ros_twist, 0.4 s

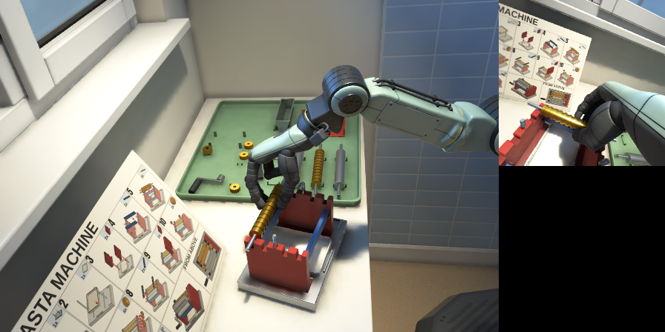R 359 547 137, -13 23 -96, 87 50 0, 19, tips 19 37 148, 31 74 150, 8 75 150, -14 52 68. Base. Camera -211 913 720, 70 -40 -59, -56 -82 -11

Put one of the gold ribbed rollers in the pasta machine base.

twist: {linear: {x: 0.000, y: 0.000, z: -0.022}, angular: {x: 0.00, y: 0.00, z: 0.00}}
gripper: {position: 0.004}
thumb: {thumb_x: 0.000, thumb_y: 0.000, thumb_z: 0.000}
index: {index_x: 0.000, index_y: 0.000, index_z: 0.000}
middle: {middle_x: 0.000, middle_y: 0.000, middle_z: 0.000}
ring: {ring_x: 0.000, ring_y: 0.000, ring_z: 0.000}
cmd_vel: {linear: {x: 0.000, y: 0.000}, angular: {z: 0.000}}
